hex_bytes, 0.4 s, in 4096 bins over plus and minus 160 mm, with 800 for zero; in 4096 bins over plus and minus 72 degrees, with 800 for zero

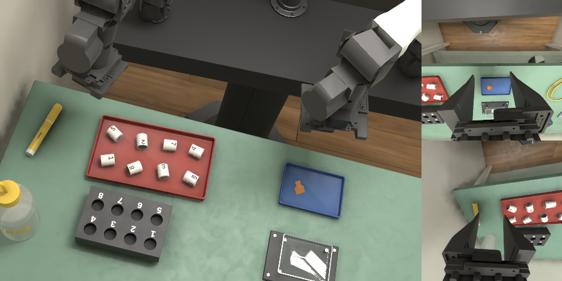R -82 1002 613, -17 97 -18, 89 7 -46, 51. L 367 1000 573, 3 100 -5, 99 -3 -10, 75. Camera 1120, 12 89 44, 99 -14 0

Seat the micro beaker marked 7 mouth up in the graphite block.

811A848428AD7299477087ED8078108087F881C000
